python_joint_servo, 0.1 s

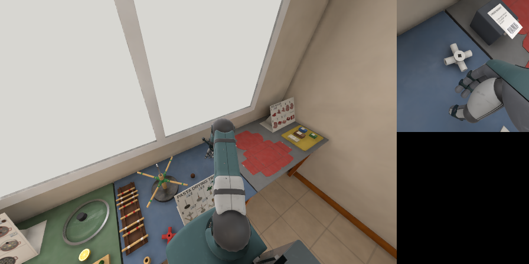R joints 30 66 83 21 53, 571 -256 110, 4 53 -85, 18 -84 -51, 25, tips 15 27 125, 24 66 126, 7 67 125. Torso joints 803. Base. Camera 14 133 1001, 65 -35 -67, -48 -88 0
arm.servo_j([0.528, 1.157, 1.446, 0.369, 0.917])
arm.gripper.move(0.025)
arm.move_thumb(0.015, 0.027, 0.125)
arm.move_index(0.024, 0.066, 0.126)
arm.move_middle(0.007, 0.067, 0.125)
torso.move(0.803)
base.move(0.000, 0.000, 0.000)

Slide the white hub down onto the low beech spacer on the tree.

arm.servo_j([0.589, 1.341, 1.110, 0.607, 1.143])
arm.move_thumb(0.015, 0.026, 0.125)
arm.move_index(0.024, 0.067, 0.125)
arm.move_middle(0.007, 0.067, 0.126)
